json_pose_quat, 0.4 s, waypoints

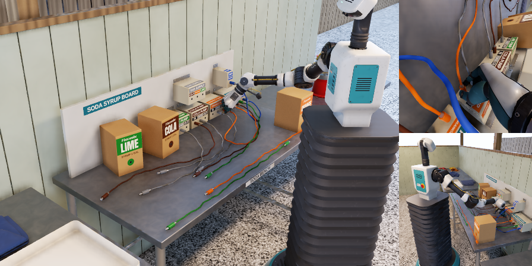R 421 -657 62, 29 -58 -76, 59 73 -34, 3, tips 15 34 124, 16 59 126, 7 45 63, -10 43 56, -22 42 51. Base. Camera 630 1645 1053, -2 -90 -44, -100 2 1
{"arm": {"position": [0.421, -0.657, 0.062], "rotation": [0.232, 0.263, 0.901, -0.254], "gripper": 0.003, "thumb": [0.015, 0.034, 0.124], "index": [0.016, 0.059, 0.126], "middle": [0.007, 0.045, 0.063], "ring": [-0.010, 0.043, 0.056], "little": [-0.022, 0.042, 0.051]}, "base": [0.000, 0.000, 0.000]}

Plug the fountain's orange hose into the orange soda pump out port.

{"arm": {"position": [0.424, -0.660, 0.062], "rotation": [0.233, 0.262, 0.901, -0.255], "gripper": 0.000, "thumb": [0.017, 0.059, 0.114], "index": [0.021, 0.034, 0.114], "little": [-0.021, 0.041, 0.051]}}
